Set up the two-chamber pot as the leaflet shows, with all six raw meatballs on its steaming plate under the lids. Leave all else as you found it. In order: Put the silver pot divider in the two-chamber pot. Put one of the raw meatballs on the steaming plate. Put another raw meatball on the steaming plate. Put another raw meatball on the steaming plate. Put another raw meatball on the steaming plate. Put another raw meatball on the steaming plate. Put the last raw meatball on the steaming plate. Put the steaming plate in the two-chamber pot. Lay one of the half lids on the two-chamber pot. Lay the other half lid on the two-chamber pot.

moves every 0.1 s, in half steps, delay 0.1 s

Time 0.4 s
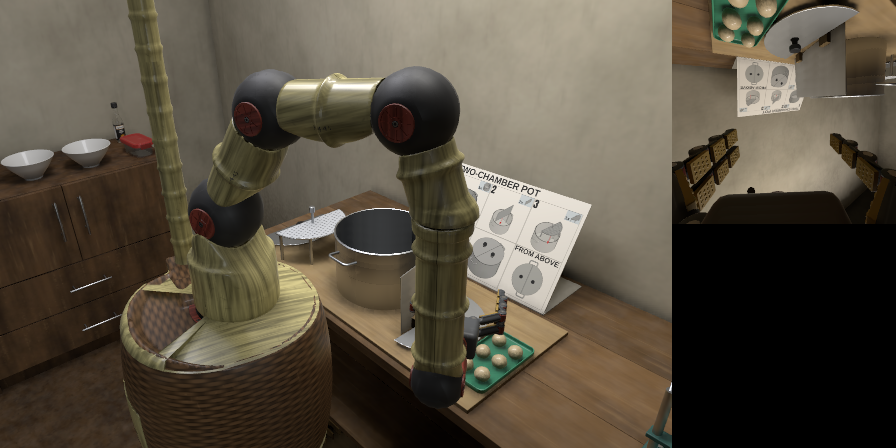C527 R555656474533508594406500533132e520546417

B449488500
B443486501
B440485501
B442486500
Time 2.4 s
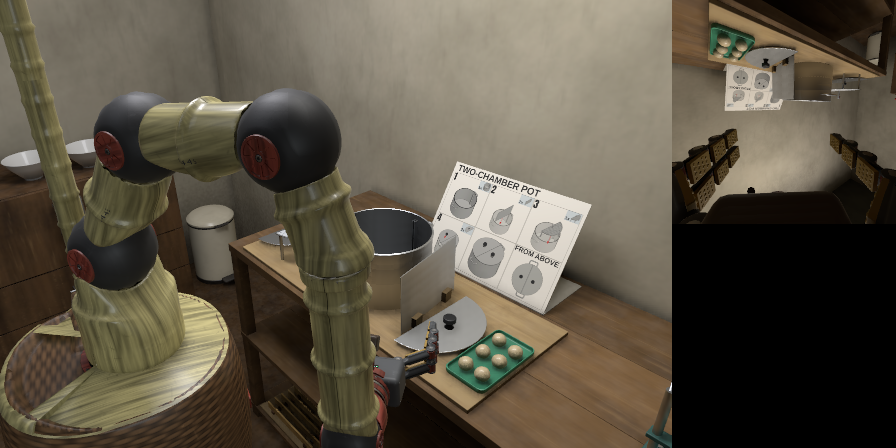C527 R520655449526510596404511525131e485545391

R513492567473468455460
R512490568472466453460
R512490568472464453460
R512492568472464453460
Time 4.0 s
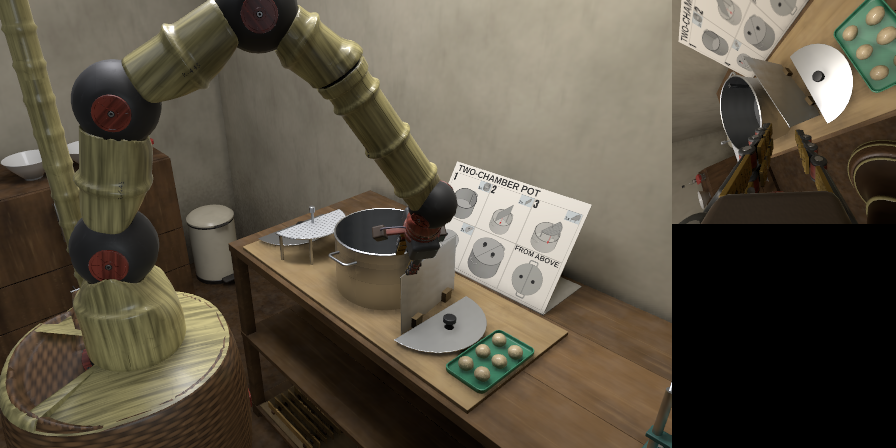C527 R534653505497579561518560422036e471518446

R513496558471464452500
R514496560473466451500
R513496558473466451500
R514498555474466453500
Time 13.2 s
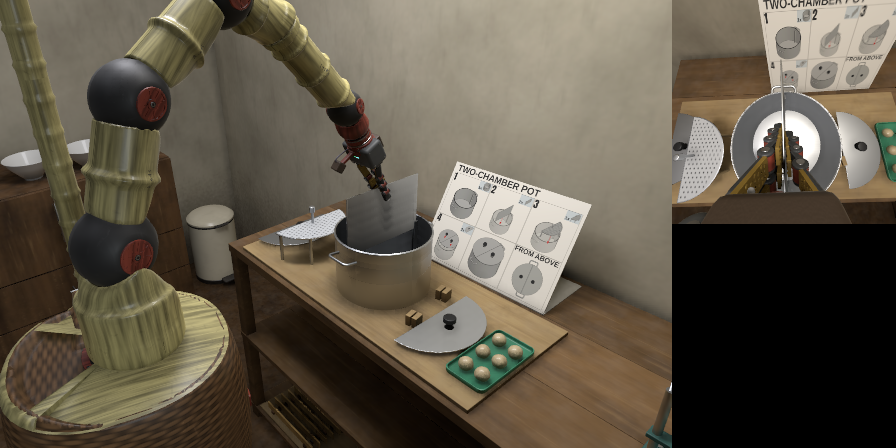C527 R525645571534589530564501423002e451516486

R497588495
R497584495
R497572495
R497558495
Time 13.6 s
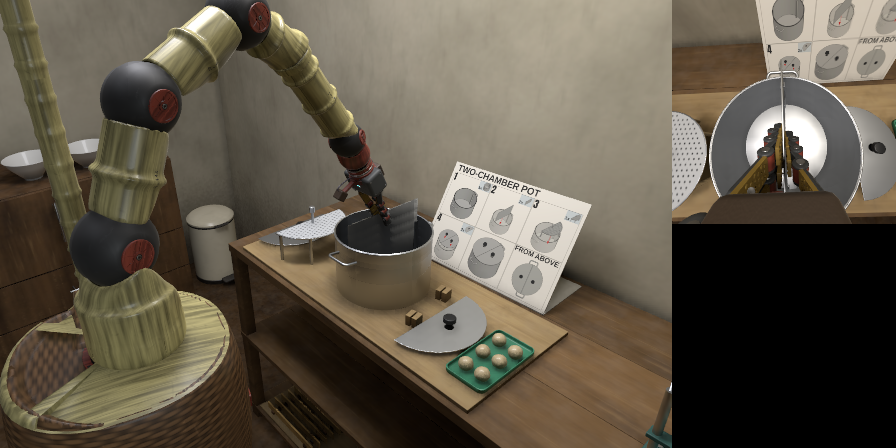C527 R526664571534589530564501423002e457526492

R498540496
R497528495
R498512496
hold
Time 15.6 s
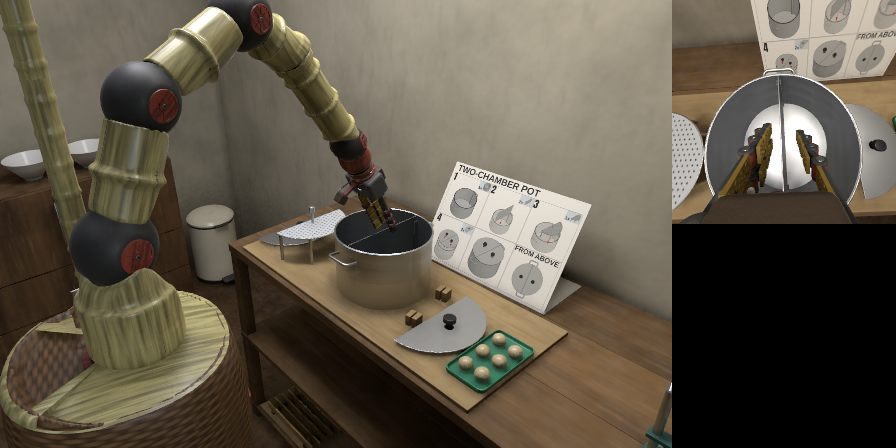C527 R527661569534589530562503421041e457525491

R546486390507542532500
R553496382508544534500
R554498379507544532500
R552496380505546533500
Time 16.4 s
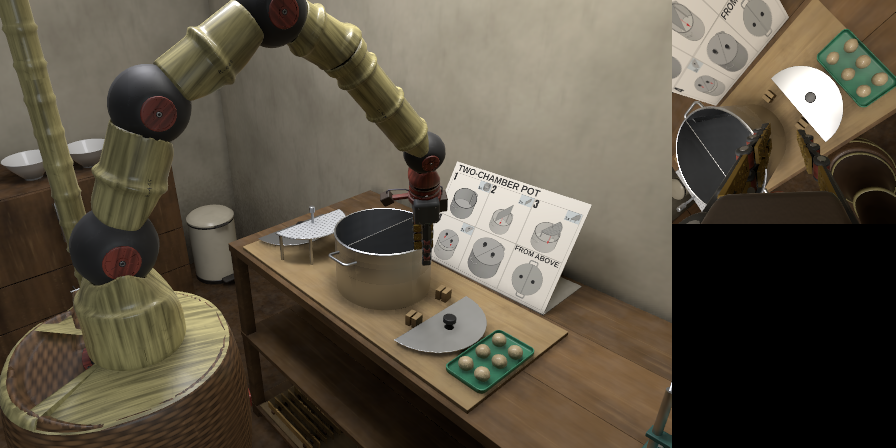C527 R547660521507596527496528404041e473520468

R549544388506548535500
R546556394506548535500
R542568401507548532500
R539578409507548532500
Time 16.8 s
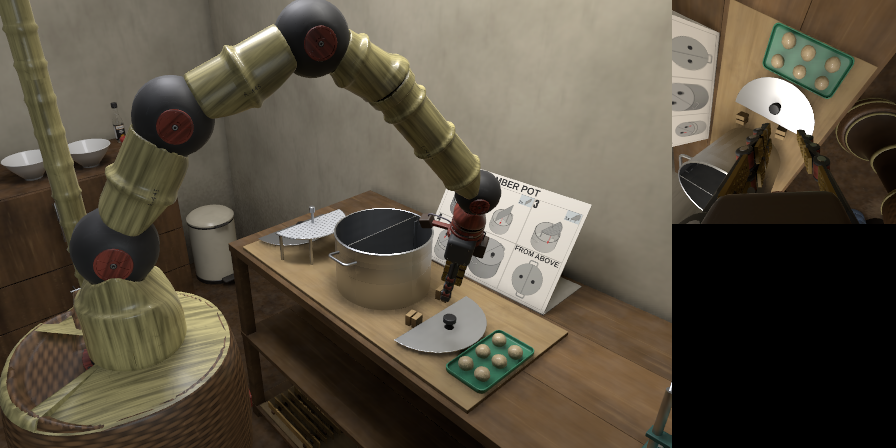C527 R558670498492594533456526414041e488529457

R535582418506544530500
R530580429505536524500
R524568445503524514500
R518550460
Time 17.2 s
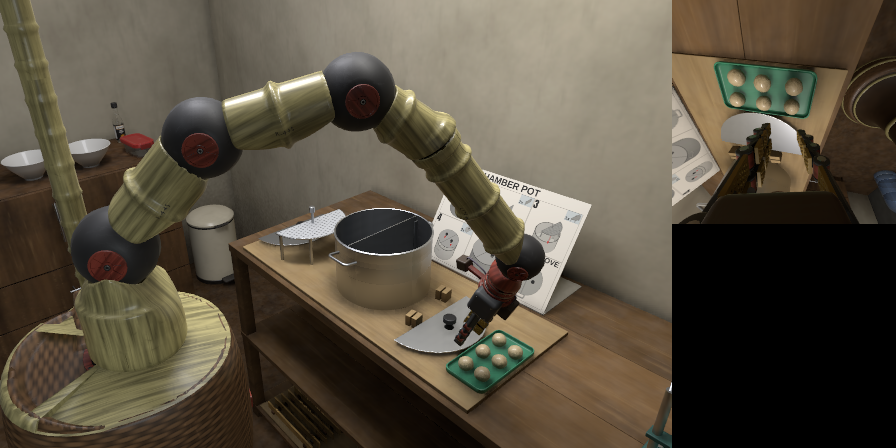C527 R565688482484590541429518432041e503546446

R509528478500502500500
R502510490
Re511504504
hold
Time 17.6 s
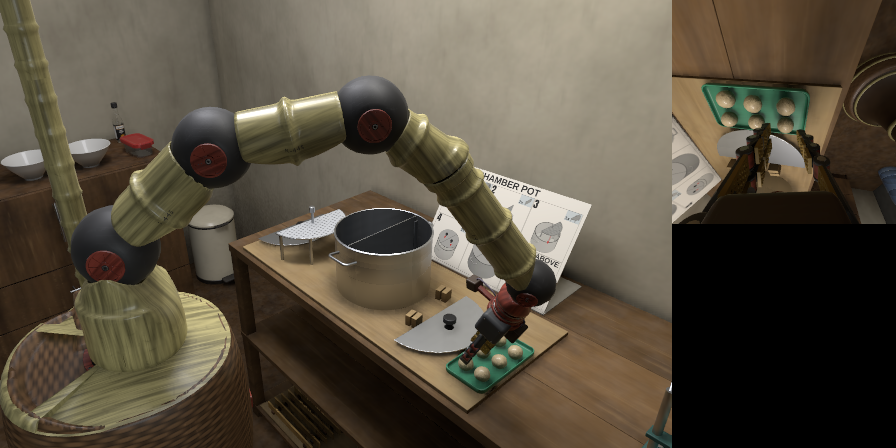C527 R567694477483589542427517434041e507553442

hold
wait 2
R496496502
R495496503
R495496503
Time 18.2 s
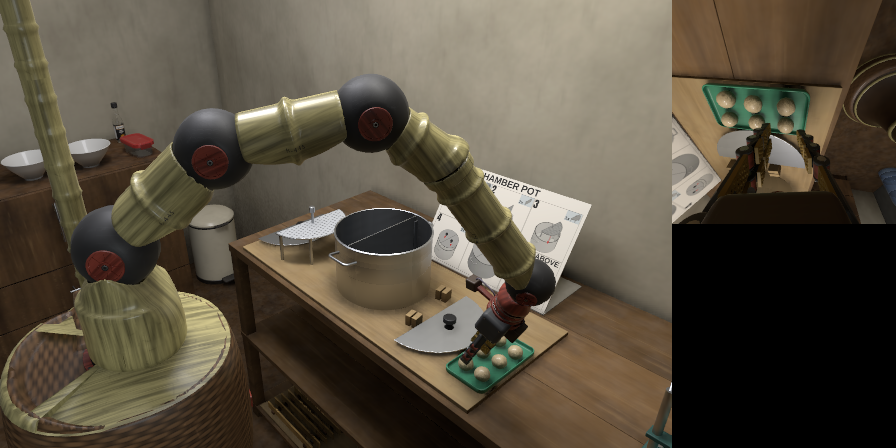C527 R567694477484590541427517434041e508553442

hold
hold
R494512505499500498500
R489526510
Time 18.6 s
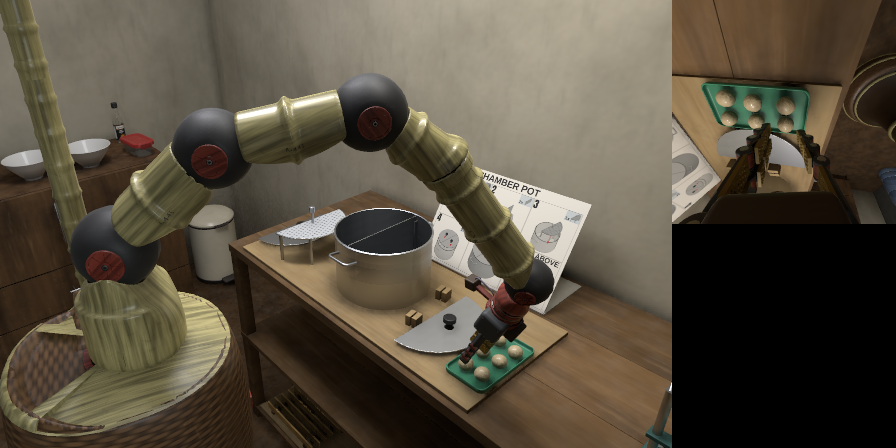C527 R567694478484590541427517434041e508553442

R487532513
R491528513
R491526513
R492524511500500500488
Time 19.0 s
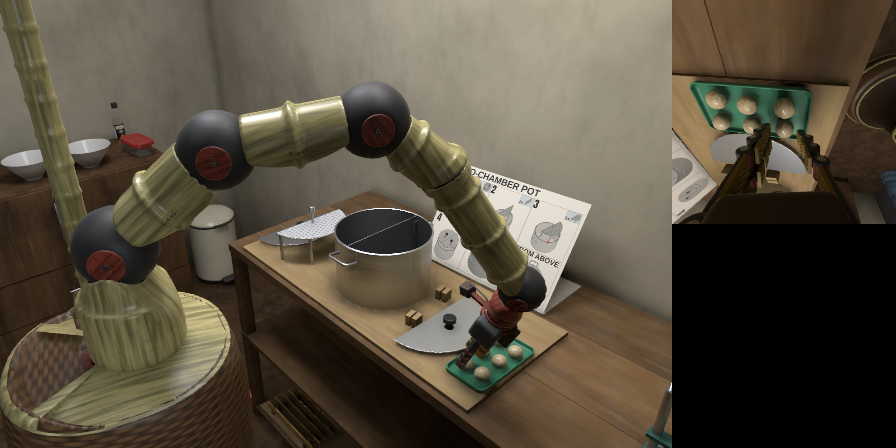C527 R565700480484590541427517434041e509556444

R495512507
hold
hold
hold
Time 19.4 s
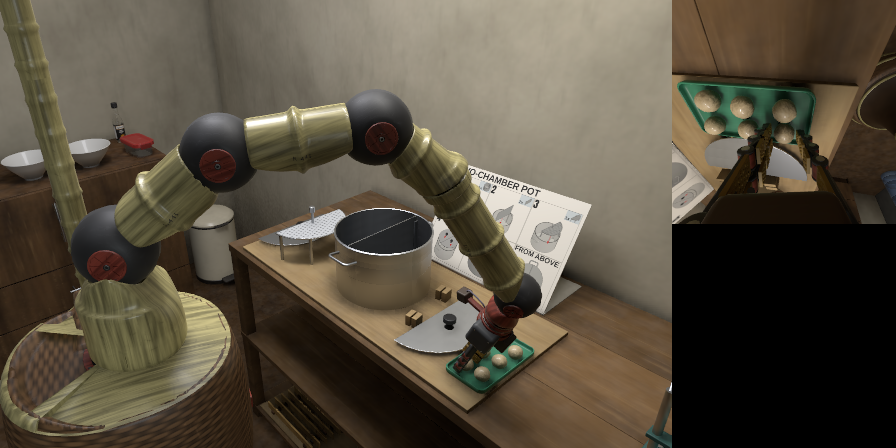C527 R565704482484590541427517434035e510559445

hold
R498492501
R496470500
R493442504
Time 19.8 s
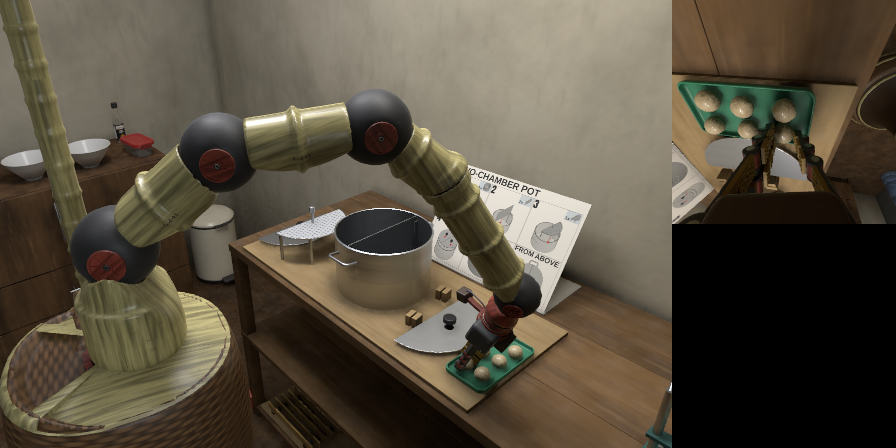C527 R564704482484590541427517434029e510559445

R479416530
R462404562500502500500
R450400583
R445402590
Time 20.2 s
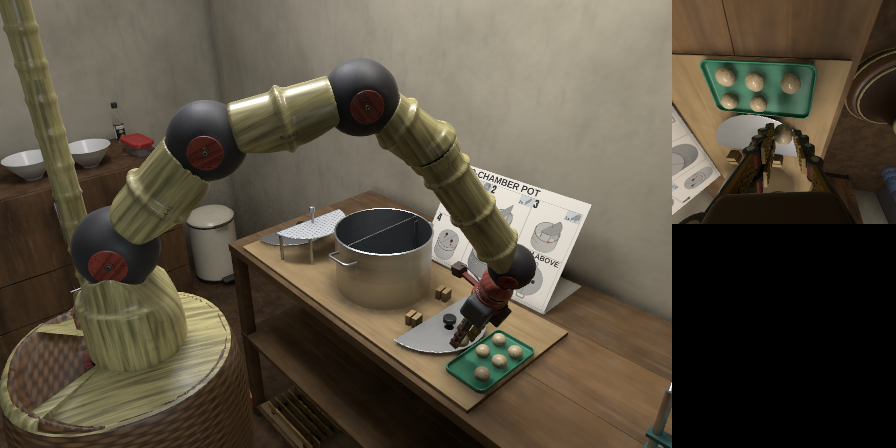C527 R561689488485590541427518434029e503546448

R442406594
R442412598
R439420602
R436428606501502502500
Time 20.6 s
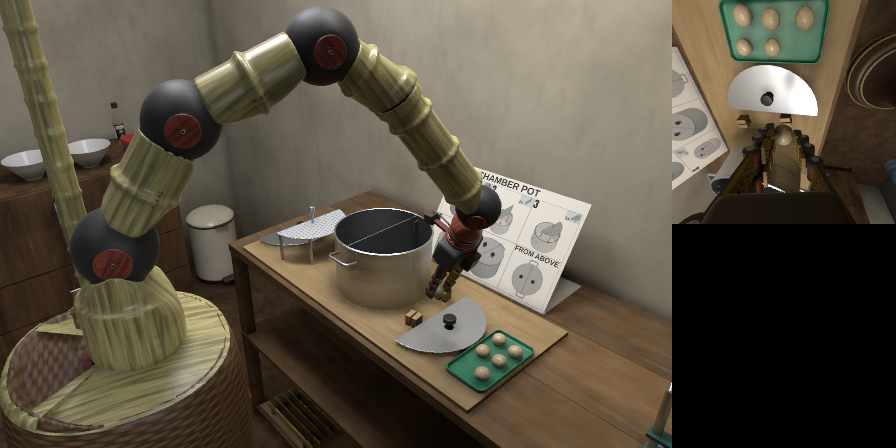C527 R549670508485590541426517435029e489530458

R434438609
R431444613
R432454614
R433460616
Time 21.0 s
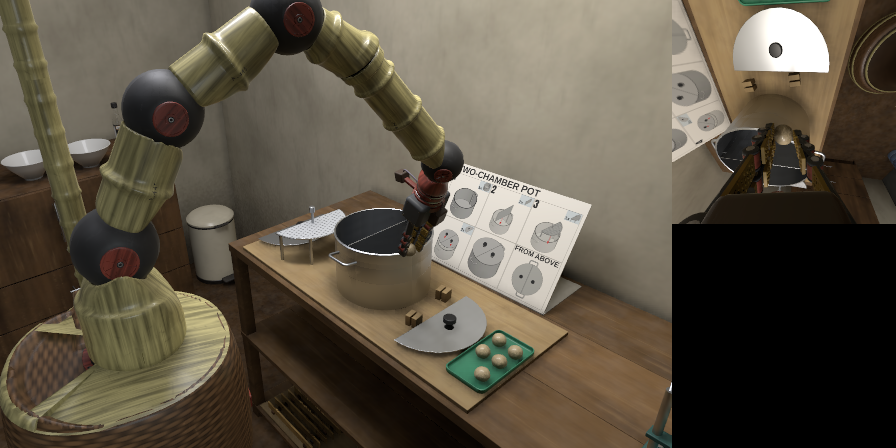C527 R536657531486590541426517435029e477522467

R431470617
R429476618503502501500
R428484619
R429490618
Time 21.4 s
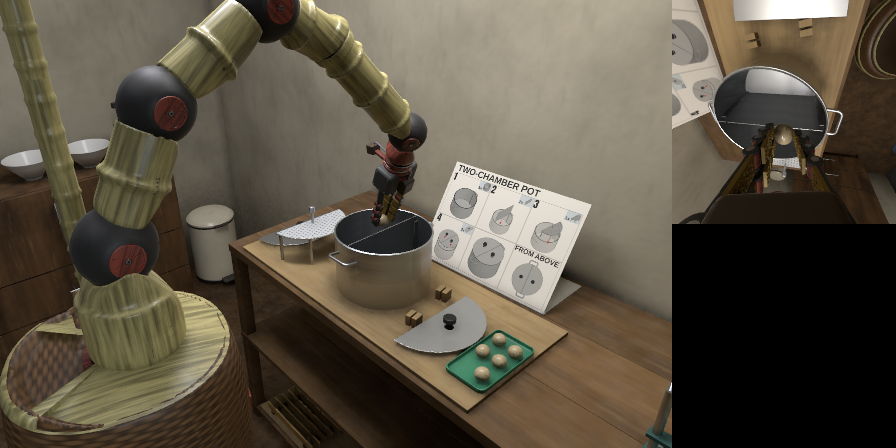C527 R522651557486590541425517436029e468519478

R429496618
R429502618
R430518615502502499500
R435538611
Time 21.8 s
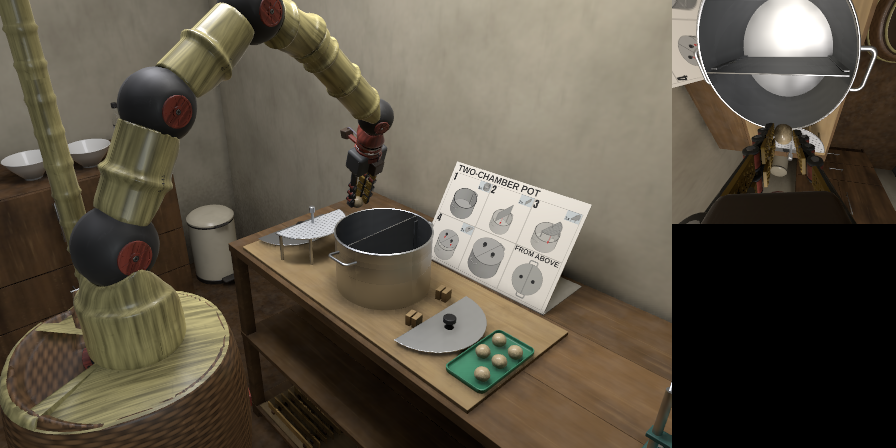C527 R507650583486590541425517436029e461523491

R442568598
R452588582503502501500
R464594558
R478584540
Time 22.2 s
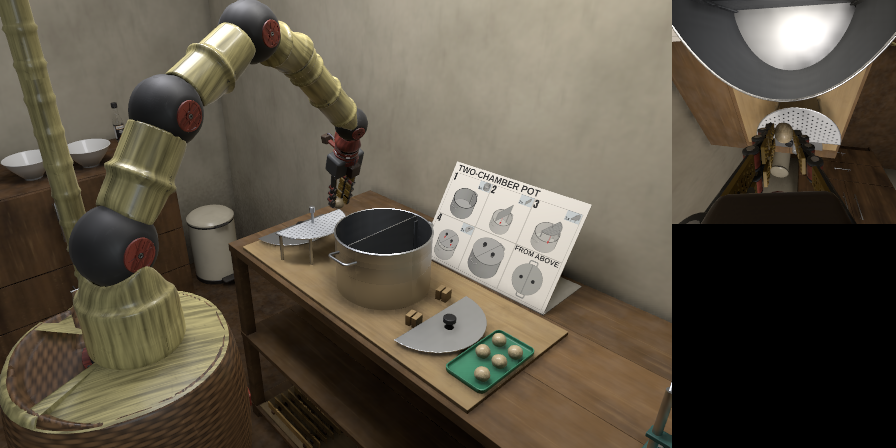C527 R495664605486590540425517437029e458535507

R486566525
R493548517
R497526508
hold
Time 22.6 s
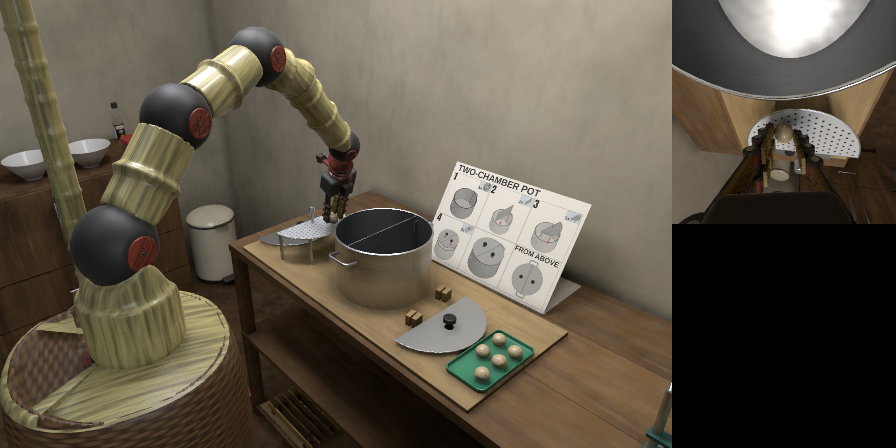C527 R491679612486590541424517437029e459546514

hold
hold
hold
hold
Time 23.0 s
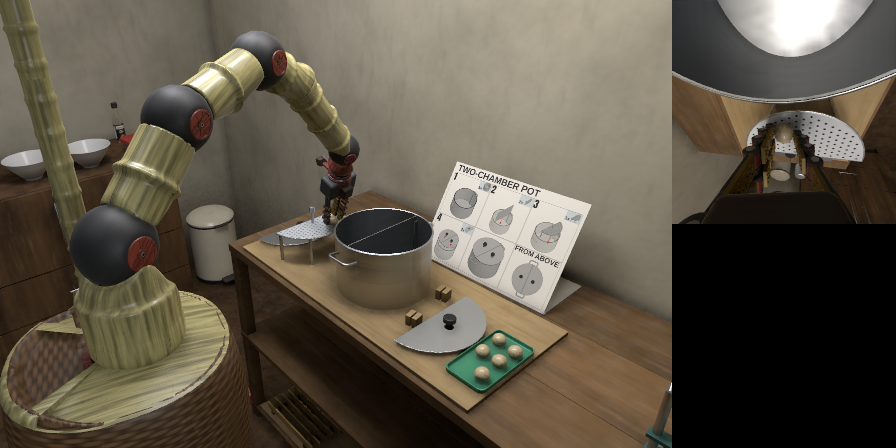C527 R491680612486590542424518437029e459547515

R500498496
R502496495
hold
hold
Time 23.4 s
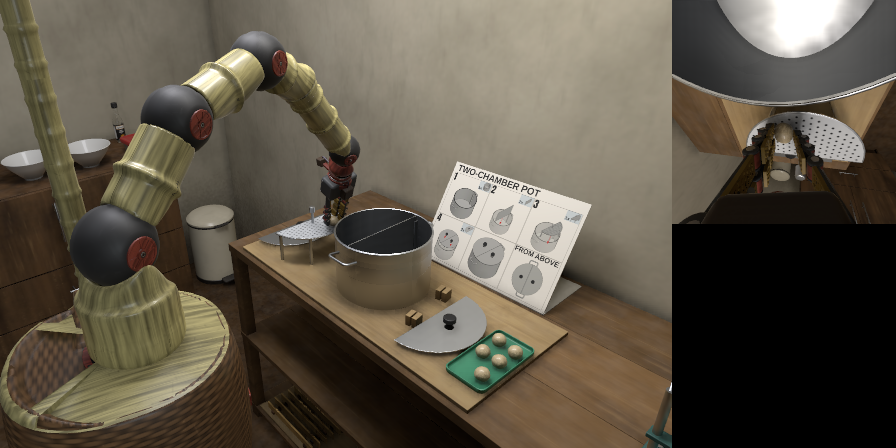C527 R491680612486590542424518437029e459547515

hold
R497506499
R497514504501500502512
R498512501
R500502500
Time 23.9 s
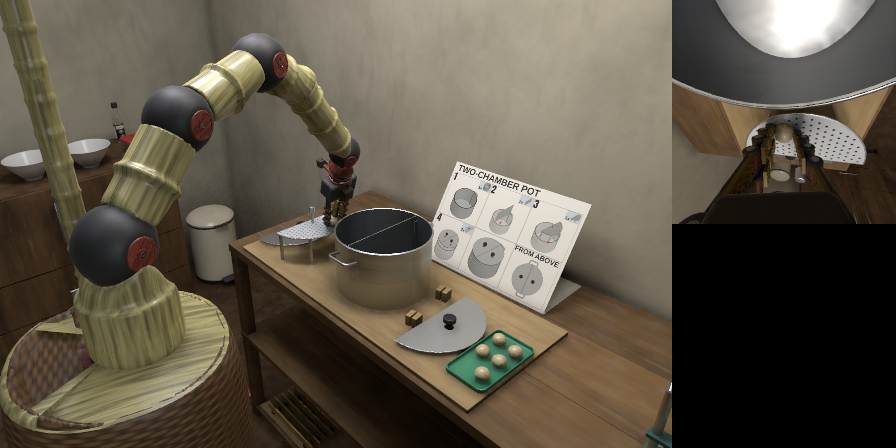C527 R491682613486590542424517437029e460549516

hold
hold
hold
hold
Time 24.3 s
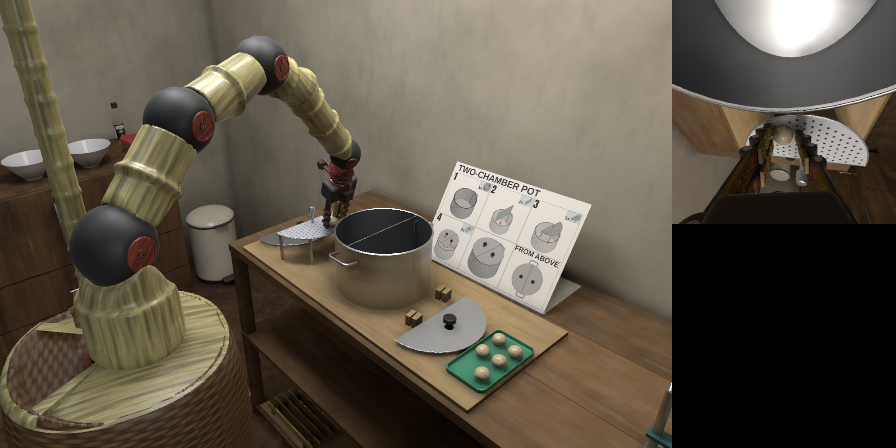C527 R491683613486590542424517437039e460550516

hold
R500492496
R503476487
R505454479
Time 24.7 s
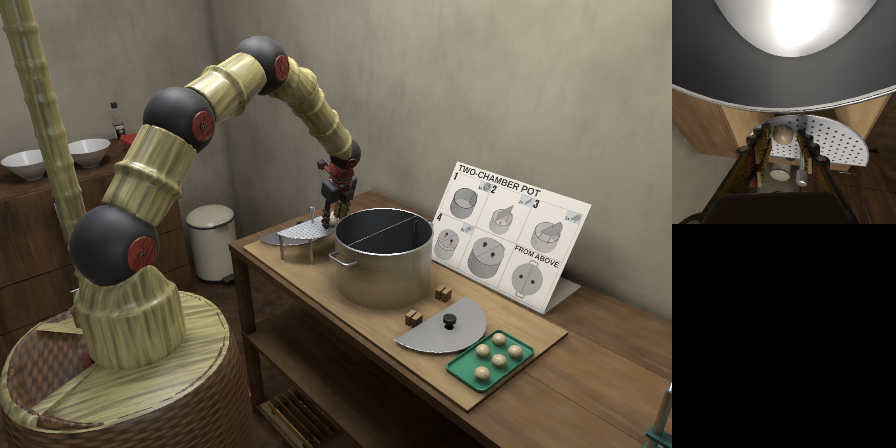C527 R491683613486590542424517437041e460549516

R510428470
R517412462
R529400445500498500500
R540400428
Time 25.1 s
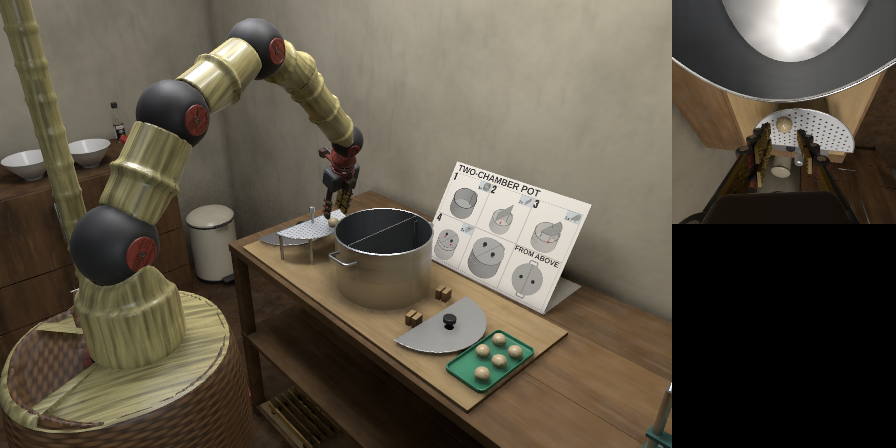C527 R493670608486590542424518438041e459539509

R551412410
R559432394
R565458385
R568476381498498501500
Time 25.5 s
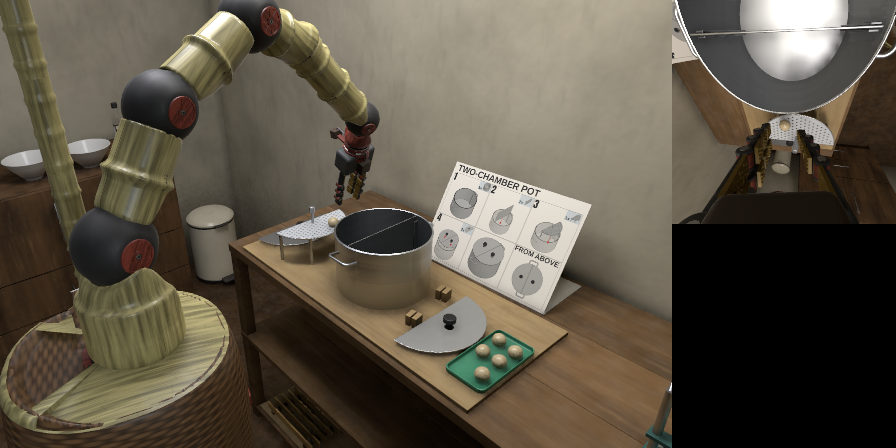C527 R504653590486589543424518437041e460525495

R569490378
R568496377
R570498376
R570500376
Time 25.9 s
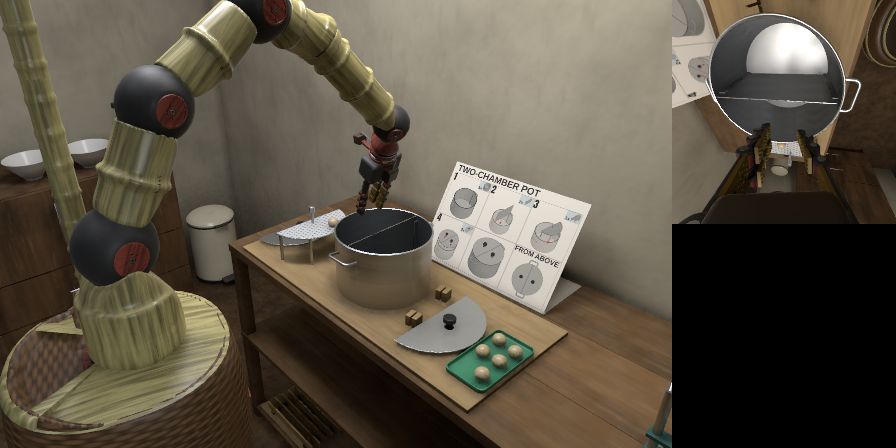C527 R518650565485589543425518437041e466520481

R571500377
R568508377
R569516378499498498500
R569522378
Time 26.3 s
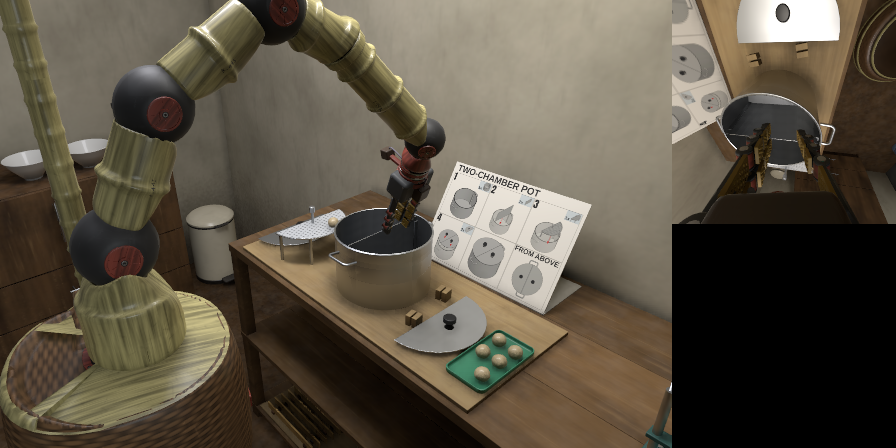C527 R532650539485589542425518437041e473519469

R569530378
R568538381
R565546385
R563554388
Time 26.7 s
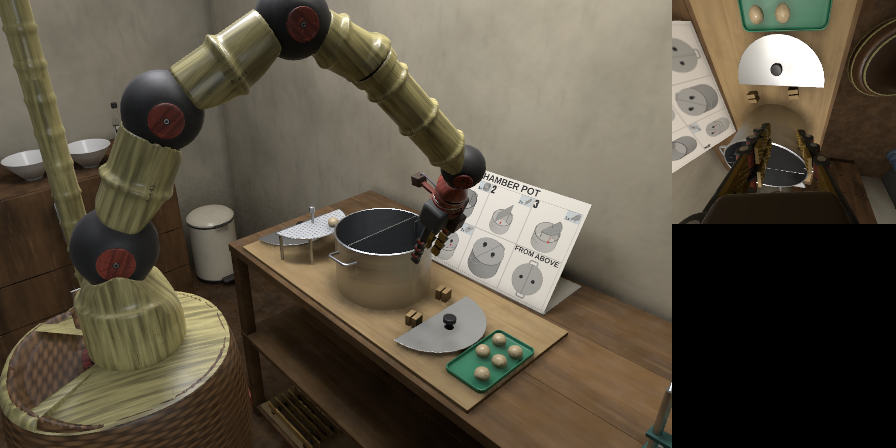C527 R547657514485589543425518436041e483524459

R562562391
R559568394
R557576400499498498500
R555582403
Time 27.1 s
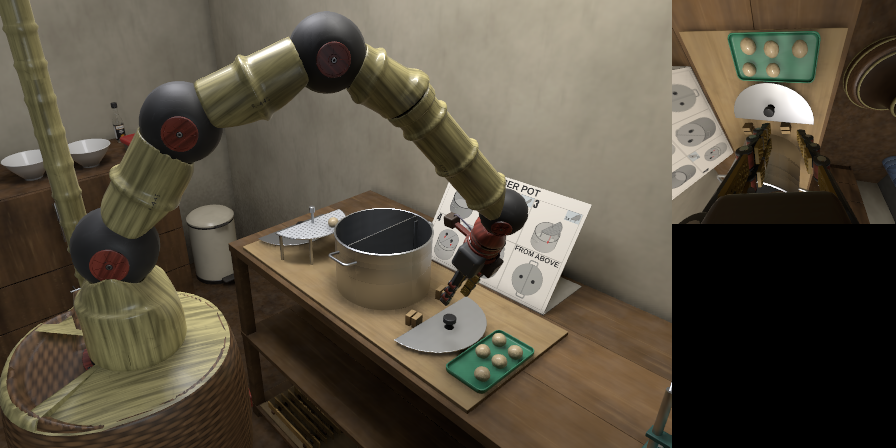C527 R560670491484589542425517436041e495535448

R548584413
R541578426
R530562445
R521542461
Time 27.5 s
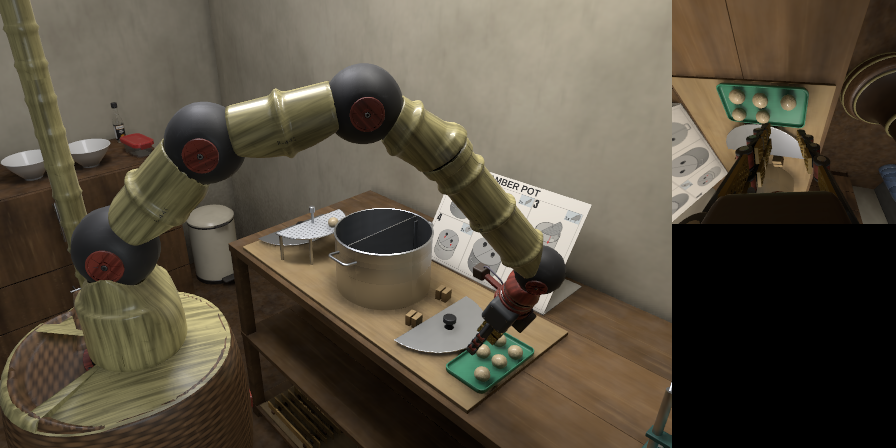C527 R570688473484589542426518435041e506551439

R509520482
Re519510502
R496498502
hold
